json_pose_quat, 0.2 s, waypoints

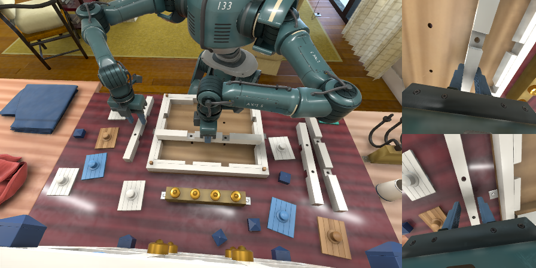R 490 -80 53, -1 0 -100, -44 90 0, 38. L 411 189 71, 0 -2 -100, 86 50 0, 23. Base. Camera 691 362 599, -44 -32 -84, -56 83 -2
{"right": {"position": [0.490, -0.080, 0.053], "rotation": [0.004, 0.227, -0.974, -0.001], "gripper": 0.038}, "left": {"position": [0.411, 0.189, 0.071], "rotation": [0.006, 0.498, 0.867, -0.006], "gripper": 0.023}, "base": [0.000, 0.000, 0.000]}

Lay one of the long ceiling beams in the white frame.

{"right": {"position": [0.490, -0.080, 0.054]}, "left": {"position": [0.410, 0.189, 0.070], "rotation": [0.006, 0.497, 0.868, -0.006], "gripper": 0.000}}
